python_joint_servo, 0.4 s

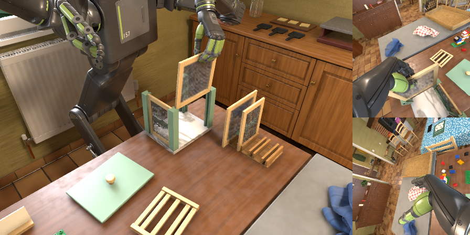R joints 19 125 6 119 -104 62 -8, 463 -432 594, 96 14 -23, 3 -90 -44, 96, tips 15 -12 123, 21 106 124, 4 106 125, -13 107 122, -28 104 102. L joints 78 22 -58 119 66 -93 76, 397 -40 356, -19 -30 -93, -95 31 10, 2, tips 17 -40 124, 22 -58 123, 4 -56 123, -13 -58 122, -27 -60 109. Torso joints 455. Base. Camera 781 -734 720, -45 66 -60, 83 56 -1
right.servo_j([0.325, 2.189, 0.107, 2.083, -1.823, 1.079, -0.131])
right.gripper.move(0.096)
right.move_thumb(0.015, -0.012, 0.123)
right.move_index(0.021, 0.106, 0.124)
right.move_middle(0.004, 0.106, 0.125)
right.move_ring(-0.013, 0.107, 0.122)
right.move_little(-0.028, 0.104, 0.102)
left.servo_j([1.354, 0.386, -1.012, 2.072, 1.154, -1.616, 1.331])
left.gripper.move(0.002)
left.move_thumb(0.017, -0.040, 0.124)
left.move_index(0.022, -0.058, 0.123)
left.move_middle(0.004, -0.056, 0.123)
left.move_ring(-0.013, -0.058, 0.122)
left.move_little(-0.027, -0.060, 0.109)
torso.move(0.455)
base.move(0.000, 0.000, 0.000)

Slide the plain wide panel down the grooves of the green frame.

right.servo_j([0.326, 2.189, 0.108, 2.085, -1.822, 1.080, -0.130])
left.servo_j([1.301, 0.417, -1.051, 2.187, 1.042, -1.590, 1.378])
left.gripper.move(0.000)
left.move_thumb(0.018, -0.062, 0.115)
left.move_index(0.021, -0.046, 0.118)
left.move_middle(0.004, -0.049, 0.120)
left.move_little(-0.028, -0.060, 0.109)
